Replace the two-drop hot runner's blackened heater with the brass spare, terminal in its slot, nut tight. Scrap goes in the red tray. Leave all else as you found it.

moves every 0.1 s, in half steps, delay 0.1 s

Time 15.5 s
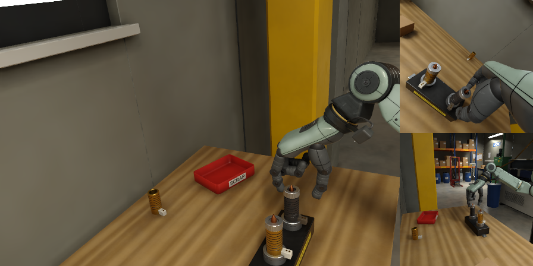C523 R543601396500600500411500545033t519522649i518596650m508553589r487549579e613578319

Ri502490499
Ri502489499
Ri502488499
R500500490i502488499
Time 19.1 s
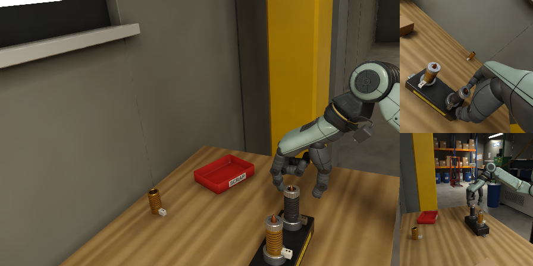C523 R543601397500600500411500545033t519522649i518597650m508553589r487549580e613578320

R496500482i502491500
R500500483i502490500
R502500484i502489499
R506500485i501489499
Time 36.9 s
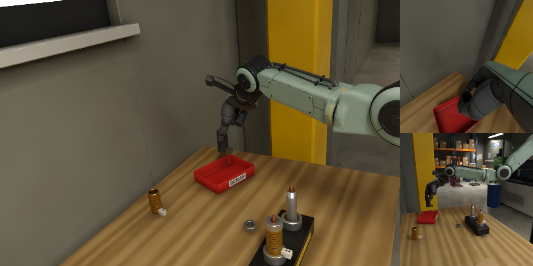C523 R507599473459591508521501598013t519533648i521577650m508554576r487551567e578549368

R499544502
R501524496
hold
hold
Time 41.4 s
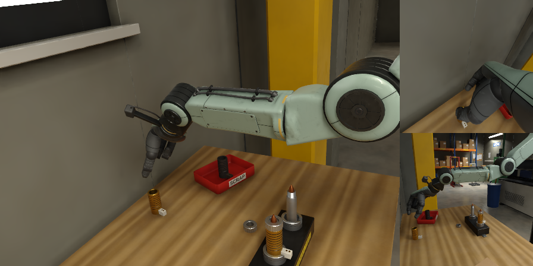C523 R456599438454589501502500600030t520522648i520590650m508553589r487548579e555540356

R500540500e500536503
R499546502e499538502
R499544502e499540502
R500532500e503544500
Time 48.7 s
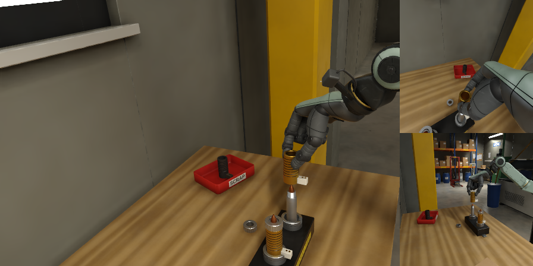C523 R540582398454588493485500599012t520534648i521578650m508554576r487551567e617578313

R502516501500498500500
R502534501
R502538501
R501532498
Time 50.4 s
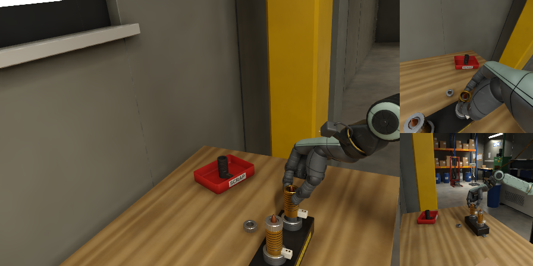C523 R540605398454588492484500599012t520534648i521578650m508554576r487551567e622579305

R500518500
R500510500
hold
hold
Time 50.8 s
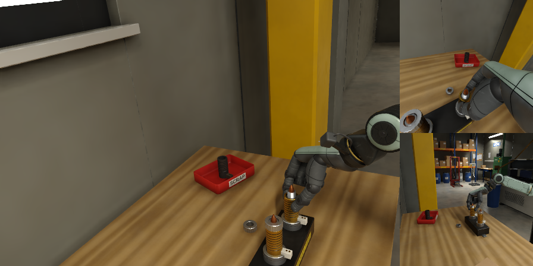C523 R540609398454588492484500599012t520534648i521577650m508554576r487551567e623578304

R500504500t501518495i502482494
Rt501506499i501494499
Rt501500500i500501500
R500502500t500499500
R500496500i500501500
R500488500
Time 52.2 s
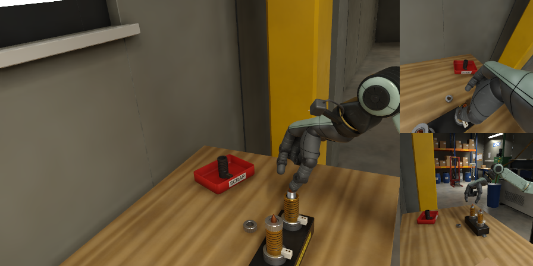C523 R537594400460592494484499599029t519522648i519590650m508552588r487548578e618579311

R438544532504498466500
R439546530506500465500
R439552528507500466500
R443560525506500470500
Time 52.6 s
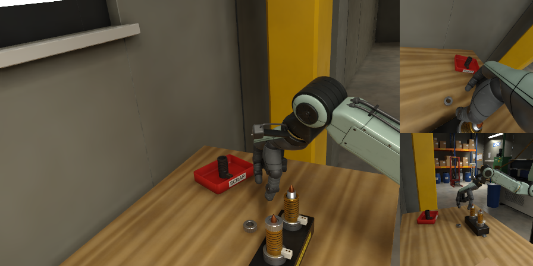C523 R523606408489599498484500599029t519522648i519590650m508552589r487548580e601575326

R459572520505500479500
R476578513504500488500
R492568504502500494500
R500546500
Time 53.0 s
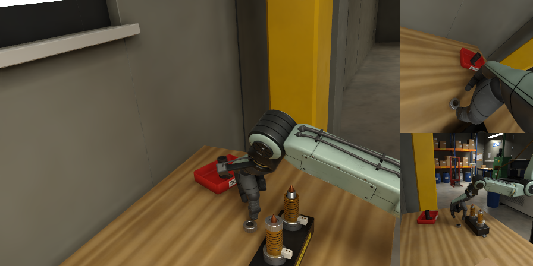C523 R517620411501600500484501599029t519522648i519590650m508552589r487548580e594573329

R503524500
hold
R500502500
hold
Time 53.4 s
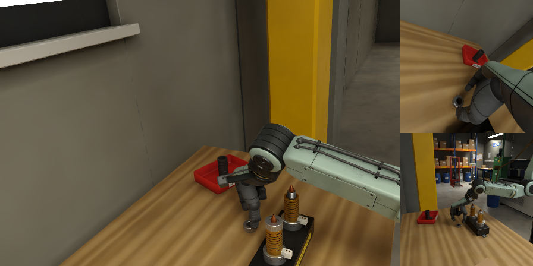C523 R517625411501600500484500599029t519522648i519590650m508552589r487548580e594573329

R500504500
R502516501
R502530501
R499534502
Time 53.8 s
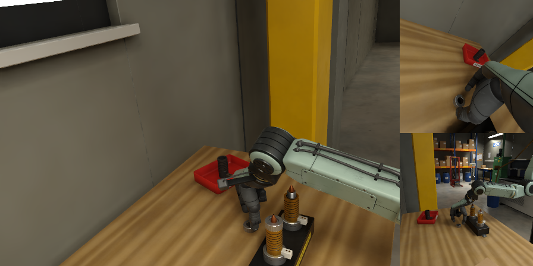C523 R517627411501600500484500599029t519522648i519590650m508552589r487548580e594573329

R500528500
R500516500
hold
hold
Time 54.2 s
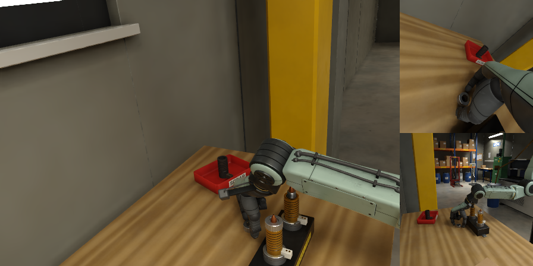C523 R517632411501600500484500599029t519522648i519589650m508552589r487548580e594573329

R500500500500498500500t500502500i500498500
Rt500505500i500495500
Rt500508500i501491500
Rt500510500i501489500
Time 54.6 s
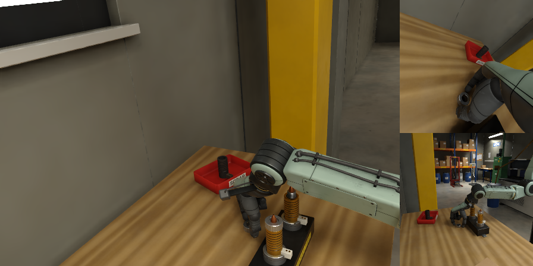C523 R517632411501600500483500599025t519526649i519587650m508552589r487548580e594573329

Rt500510500i501489500
Rt500503500i501489500
R500502500t501504499i501494498m500500499r500500499
R500500500t501511497i502488496m500500497r500500497
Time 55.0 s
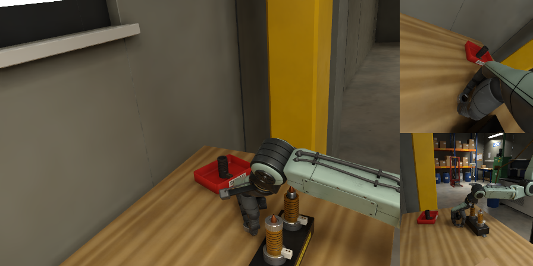C523 R517632411500600500483500599016t519530649i520579651m508552589r487548579e594573329

R501482498t502518495i503485494m500500496r500500496
R500456500500496500500m500500496r500500496
R500430500500484500500t501519495i502482495m500500496r500500497
R500412500499472502500i502482495m500500496r500500497
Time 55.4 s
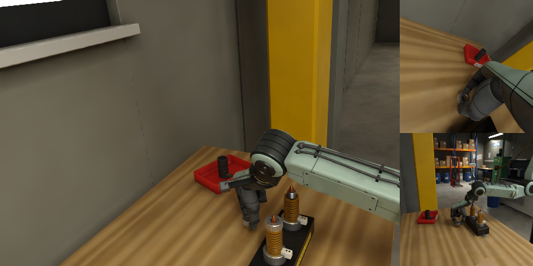C523 R517626411500600500480500598014t520532648i521579650m508552584r487548575e595573329

R501404498500466500500m500500496r500501497
R504402498500464500500
R512410494498464499500m500500496r500501497
R518422488498464499500
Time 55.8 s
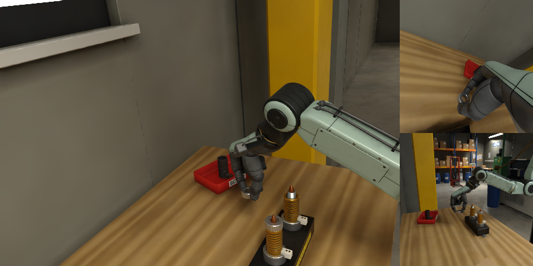C523 R518603410500600501453499588014t520532648i520579650m509552579r487549571e597574330

R526436484498464499500m500501497r500501497
R537452479498464499500
R547472472497462500500
R555486468497462500500m500501499r500501499
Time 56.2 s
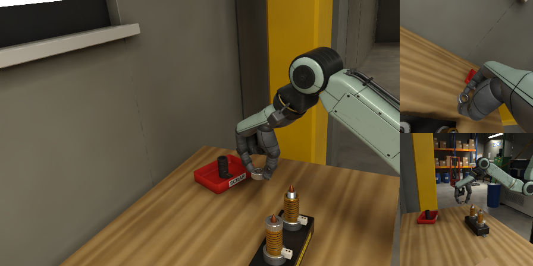C523 R525592406500600501433500574014t520532648i520579650m509553576r487550568e599574331

R559494466500466500500
R556500466500468500500
R543510474498476499500
R525516486498480499500
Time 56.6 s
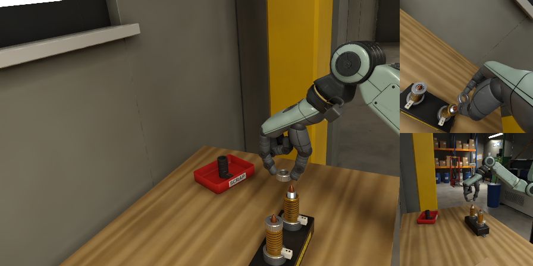C523 R538592399500600501416499554015t520532648i520579650m509554575r487551567e609577325

R510512493498460499500
R503504500498436499500
R500500503498422499500
R500500503498418499500
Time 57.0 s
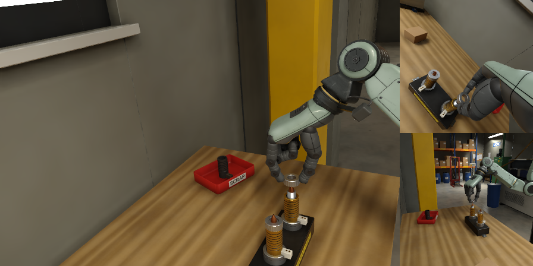C523 R539593398500600501402500521015t520532648i520579650m509554575r487551567e608576328

R500500500498418499500
R500498500498424499500
R499496502497450500500
hold
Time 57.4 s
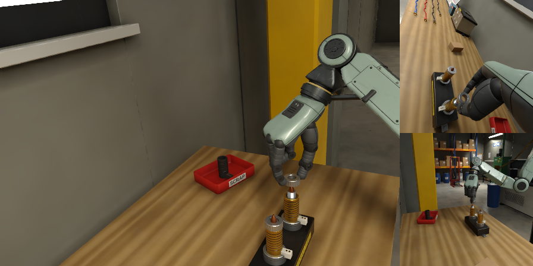C523 R539593398500600501407500464015t520532648i520579650m509554575r487551567e603571342

hold
R501500498
hold
hold
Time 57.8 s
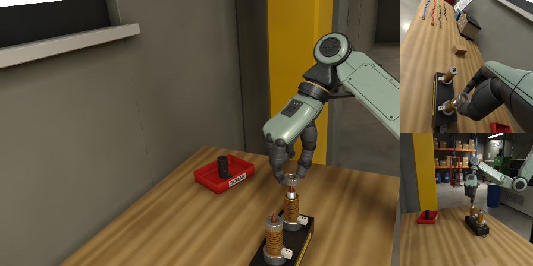C523 R539593398500600500408500461015t520532648i520579650m509554575r487551567e601570345

R500514500
R501526498
R501526498
R498520499
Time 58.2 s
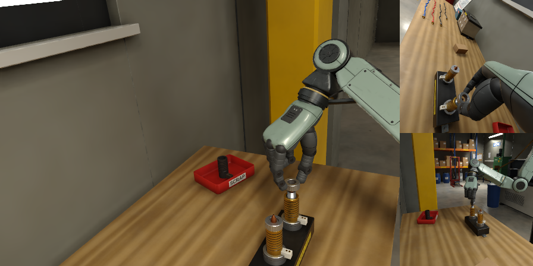C523 R539597398500600500408500461015t520532648i520579650m509554575r487551567e602571344

R498518499
R500514500500506500500
R500508500500538500500
R501502498501572498500
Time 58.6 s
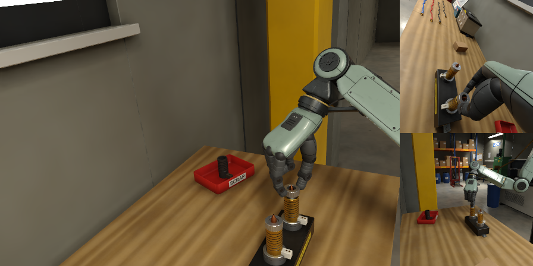C523 R539600398500600499406500466015t520532648i520578650m509554575r487551567e603571342

R501502498503584500500
R500502497502584501500
R500502500502580501500
R500502500502574501500
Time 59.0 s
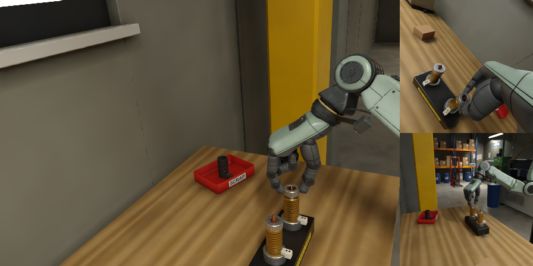C523 R539600398500600500404500527015t518532648i520579650m509554575r487551567e609576328

R501502498500570500500
R500502497500568500500
R498502499501568498500
R501502498503568500500t504518496
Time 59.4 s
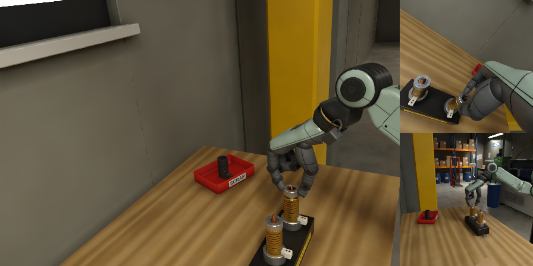C523 R539601398500600499431500572015t518532648i520579650m509554575r487551567e612578319

R501502498502568501500
R498502499500568500500
R498502499500570497500
R498502499500572497500
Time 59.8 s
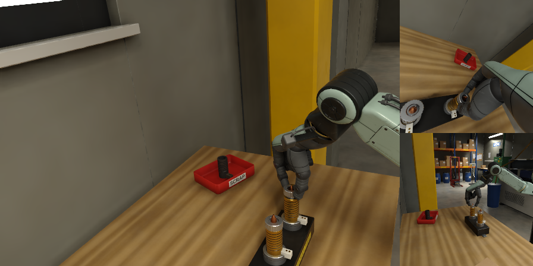C523 R539600398500600500476500597015t519533649i520579650m509554575r487551567e611578317

R498502499500576500500
R498502499500580500500
R498502499500584497500
R498502499500572497500
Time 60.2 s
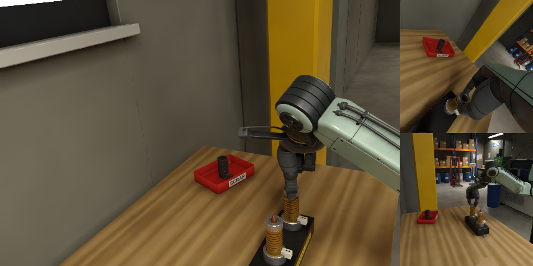C523 R539601398499600500534500594015t520533649i520579650m509554575r487551567e601576322

R498502499500540497500
R498500499
R498500499500502500500
hold
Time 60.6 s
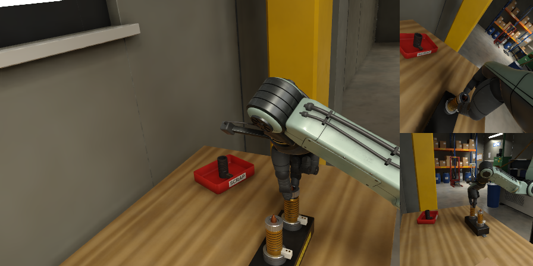C523 R539600398500600500557500582015t519533649i520579650m509554575r487551567e593573326

hold
R498502499t502511497i502489497
R498502499500498500500t500502500i500498500
Rt500499500i500501500
R500502500500494500500
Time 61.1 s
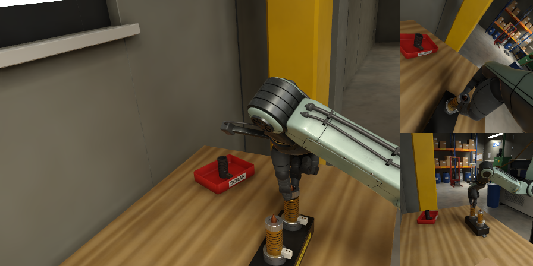C523 R539601398500600500556500583016t519532649i520581650m509554575r487551567e593573326

R500502500498476499500t500499500
R500502500500456500500t500499500i500500499
R500502500500448500500t500495500i499503500
R501500498500448500500t500492500i499508500m500499506r500498505
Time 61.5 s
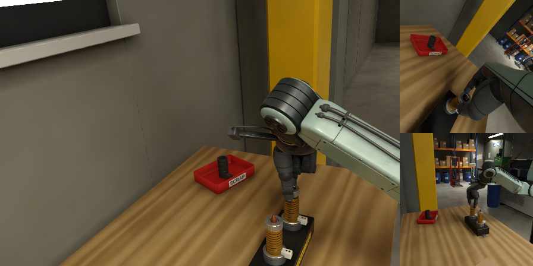C523 R539601398501600500536500593018t519531649i520582650m509554575r487551567e597575324

R501500498500448503500t500493500i499509500m500499507r500499506
R500502497500450503500i500505500m499500507r500499506
R503502482502470501500i500501500m499500507r500499507
R505500469m500499506
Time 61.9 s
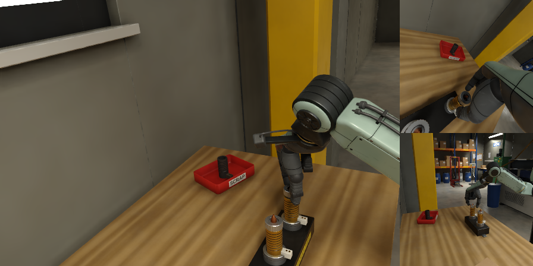C523 R539601396500600500498500600030t519523649i519591650m508553585r487549575e607577318

R507500476i500499500r500499504
R511502488m500500502
R515502493498500499500i501492499
R515502493i501490499m500500501
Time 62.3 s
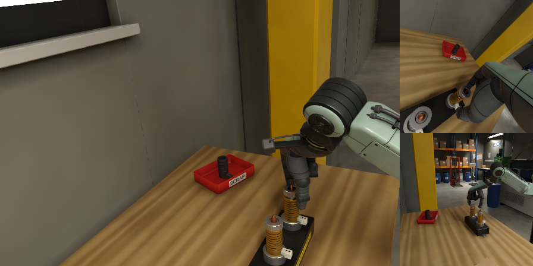C523 R541601394500600501498499600033t519523649i519597650m508552589r487548579e610578316

R513502489i501489499
R509500487i501488499
R506500485i502487499
R503502482i502487499
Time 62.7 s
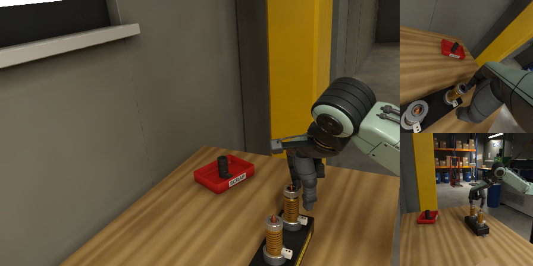C523 R544601392501600501498499600032t519523649i518595650m508552589r487548579e612578315

R500502480i502486499
R493500478i502486499
R488500479i502486499
R481500482i502490499
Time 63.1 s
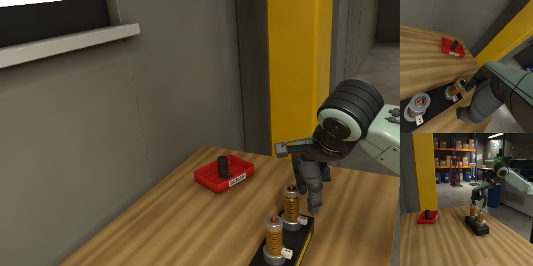C523 R545601389501600500499500600028t519523649i519588650m508552589r487548579e614578313

R477502484
R479502488i501500500
R483502490i500504500
R483500493i500506501
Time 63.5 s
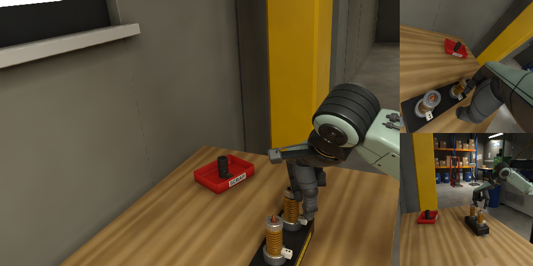C523 R541601385501600501498499600024t519523649i521579649m508552589r487548579e613578313

R485500497i499507501
R486500500i499507501
R485502504i499508501
R484502508i499507500
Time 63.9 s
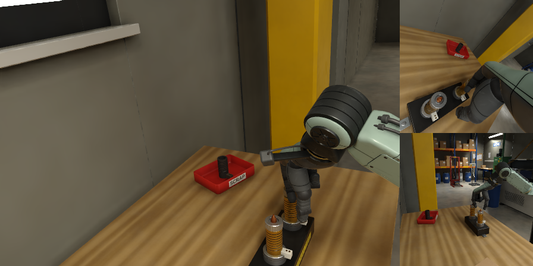C523 R538601384501600500498500600027t519523649i520585650m508552589r487548579e611578314

R489500512i499507500
R491500516i499508500
R494500518
R499500519i498509501
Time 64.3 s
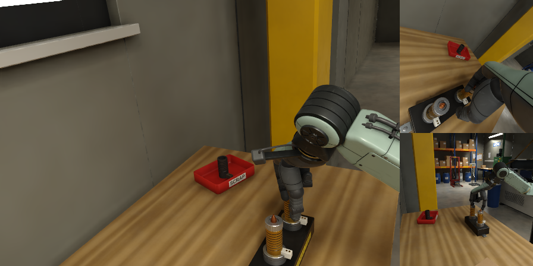C523 R535601387501600500498500600027t519523649i521586649m508552589r487548579e608578316

R502500521i498510501
R507502522
R512502518i497509500
R517502517500502500500
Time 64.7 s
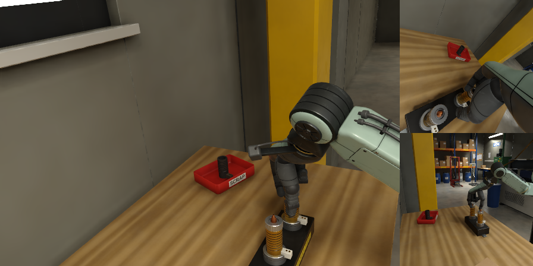C523 R534601390500600500497500600029t519523649i521589650m508552589r487548579e607577317

R521502515
R522500511
R521500505i498497500
R519502504i499494500
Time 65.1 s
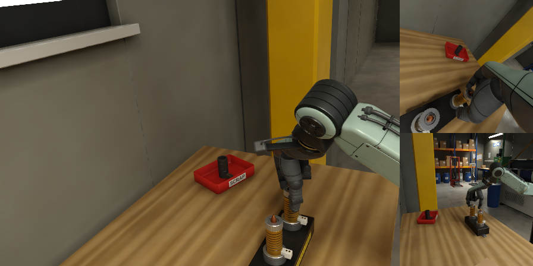C523 R537601393500600500497500600034t519523649i518599650m508552589r487548579e607578317

R519502501i499492500
R518500498i500491500
R518500496i500490500
R517502493i500489499
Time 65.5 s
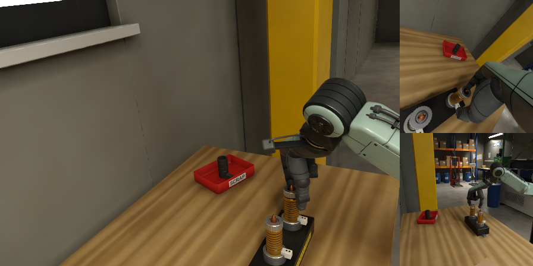C523 R541602394500600500498500600033t519523649i518597650m508552589r487548579e609578316

R514502488i501489499
R509500487i501489499
R506500485i501488499
R503500482i501488499
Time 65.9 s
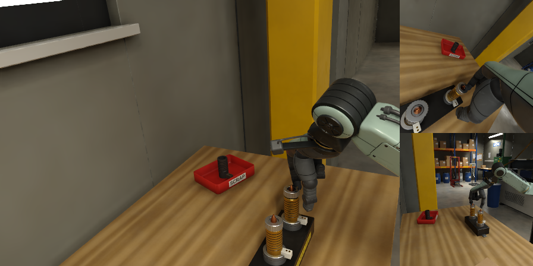C523 R544602392500600500498500600031t519523649i518594650m508552589r487548579e612578315

R498500479i501487498
R493500478i502487498
R488500479i502487498
R482500480i501489499
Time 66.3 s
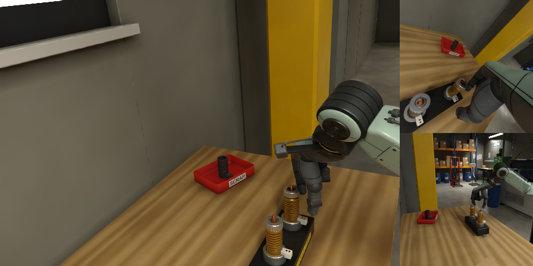C523 R545602389501600500500500600028t519523649i519588649m508552589r487548579e614578313

R477500481
R476502485i500498500
R481502489i500503501
R486500492i499506501
